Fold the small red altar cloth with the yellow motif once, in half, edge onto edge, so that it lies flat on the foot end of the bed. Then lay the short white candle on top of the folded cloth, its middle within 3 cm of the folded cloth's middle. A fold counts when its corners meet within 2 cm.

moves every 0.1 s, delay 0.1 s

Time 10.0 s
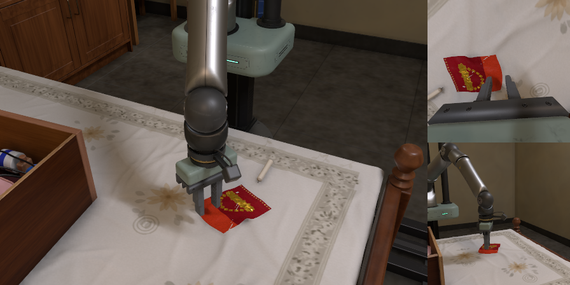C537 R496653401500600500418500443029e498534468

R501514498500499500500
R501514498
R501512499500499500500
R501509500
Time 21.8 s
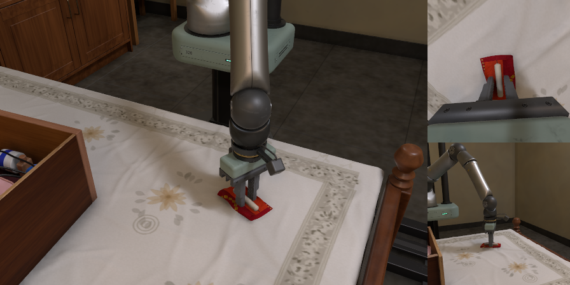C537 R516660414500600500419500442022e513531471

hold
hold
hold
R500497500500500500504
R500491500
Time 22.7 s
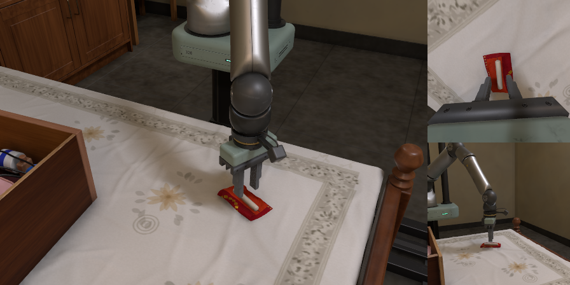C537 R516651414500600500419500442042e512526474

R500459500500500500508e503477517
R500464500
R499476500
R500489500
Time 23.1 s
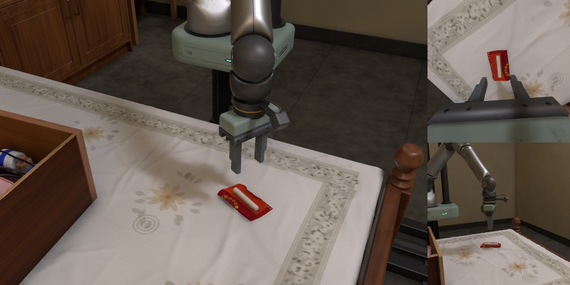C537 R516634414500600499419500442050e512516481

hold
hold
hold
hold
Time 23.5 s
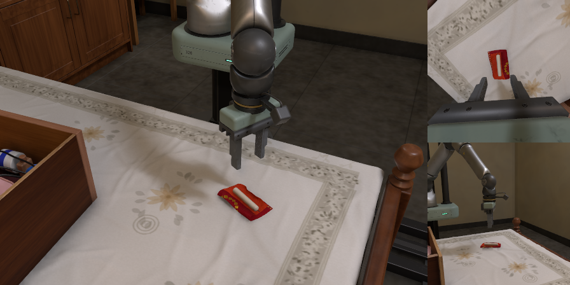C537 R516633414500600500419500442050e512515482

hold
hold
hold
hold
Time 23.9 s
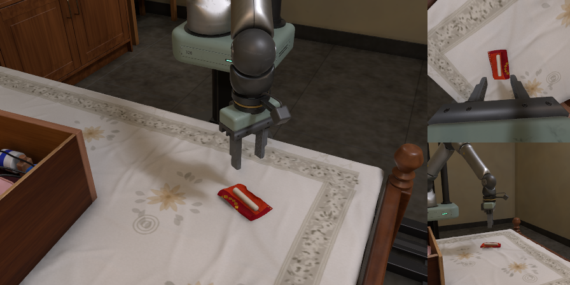C537 R516633414500600500419500442050e512515482

done
